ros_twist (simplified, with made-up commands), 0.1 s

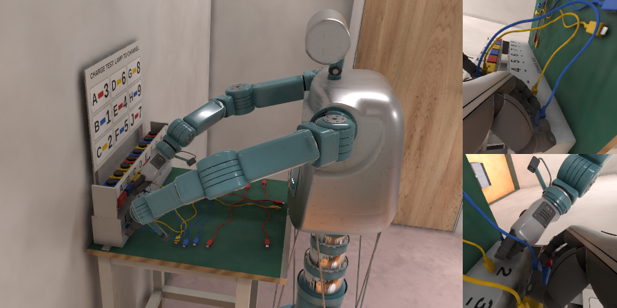R 603 164 146, 62 3 -78, 2 100 5, 4, tips 18 33 106, 19 59 108, 6 45 62. L 603 219 50, 57 -6 -82, -4 99 -10, 10, tips 17 -29 106, 18 -65 107, 6 -43 74. Base. Camera 155 1277 847, 13 -89 -43, -98 -17 5

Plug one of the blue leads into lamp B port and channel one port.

right_twist: {linear: {x: 0.012, y: 0.002, z: 0.002}, angular: {x: 0.00, y: 0.00, z: 0.00}}
right_gripper: {position: 0.000}
right_thumb: {thumb_x: 0.000, thumb_y: 0.000, thumb_z: 0.000}
right_index: {index_x: 0.000, index_y: 0.000, index_z: 0.000}
right_middle: {middle_x: 0.000, middle_y: 0.000, middle_z: 0.000}
left_twist: {linear: {x: 0.000, y: 0.000, z: 0.000}, angular: {x: 0.00, y: 0.00, z: 0.00}}
left_gripper: {position: 0.010}
left_thumb: {thumb_x: 0.000, thumb_y: 0.000, thumb_z: 0.000}
left_index: {index_x: 0.000, index_y: 0.000, index_z: 0.000}
left_middle: {middle_x: 0.000, middle_y: 0.000, middle_z: 0.000}
cmd_vel: {linear: {x: 0.000, y: 0.000}, angular: {z: 0.00}}
